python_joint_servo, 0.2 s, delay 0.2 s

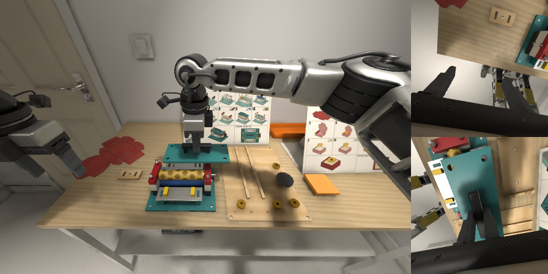R joints 102 8 -92 82 -78 91 -16, 441 26 167, 0 0 -100, 100 -1 0, 16. L joints 104 81 -85 123 102 -104 44, 329 335 191, 0 0 -100, 1 -100 0, 87. Torso joints 359. Base. Head 0 37. Camera 127 0 441, 80 0 -61, 0 -100 0
right.servo_j([1.777, 0.142, -1.614, 1.432, -1.368, 1.590, -0.271])
right.gripper.move(0.016)
left.servo_j([1.811, 1.416, -1.484, 2.152, 1.780, -1.817, 0.769])
left.gripper.move(0.087)
torso.move(0.359)
base.move(0.000, 0.000, 0.000)
head.move(-0.001, 0.650)

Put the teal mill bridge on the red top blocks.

right.servo_j([1.777, 0.013, -1.604, 1.405, -1.363, 1.576, -0.170])
right.gripper.move(0.000)
head.move(-0.004, 0.651)
